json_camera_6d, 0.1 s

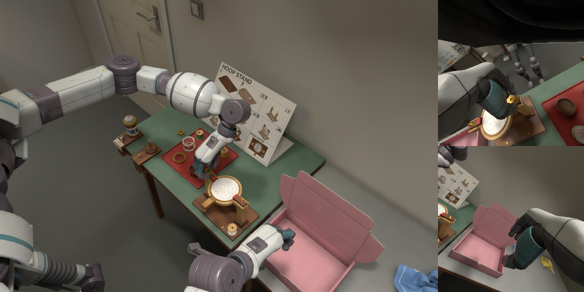R 134 277 872, 33 50 80, 69 -71 16, 56, tips 21 20 153, 30 96 155, 6 96 154. L -38 84 1234, 1 66 75, 71 -53 45, 21, tips 22 -37 153, 34 -78 154, 9 -79 154. Base. Camera 1164, -3 -66 -75
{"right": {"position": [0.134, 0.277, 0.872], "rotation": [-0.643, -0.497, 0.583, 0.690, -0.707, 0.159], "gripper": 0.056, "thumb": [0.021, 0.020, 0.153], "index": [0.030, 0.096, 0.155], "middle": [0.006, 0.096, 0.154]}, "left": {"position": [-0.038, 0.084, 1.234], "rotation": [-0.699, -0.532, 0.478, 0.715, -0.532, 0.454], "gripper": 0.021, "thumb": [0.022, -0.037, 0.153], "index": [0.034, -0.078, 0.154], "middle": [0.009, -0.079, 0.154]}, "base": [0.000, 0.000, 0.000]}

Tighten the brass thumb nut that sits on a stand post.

{"right": {"position": [0.134, 0.277, 0.872], "rotation": [-0.643, -0.496, 0.583, 0.690, -0.707, 0.159], "gripper": 0.055, "thumb": [0.022, 0.020, 0.153], "index": [0.030, 0.096, 0.155], "middle": [0.006, 0.096, 0.154]}, "left": {"position": [-0.038, 0.084, 1.234], "rotation": [-0.767, -0.476, 0.431, 0.642, -0.581, 0.500], "gripper": 0.023, "thumb": [0.022, -0.036, 0.152], "index": [0.033, -0.079, 0.154], "middle": [0.009, -0.080, 0.154]}, "base": [0.000, 0.000, 0.000]}
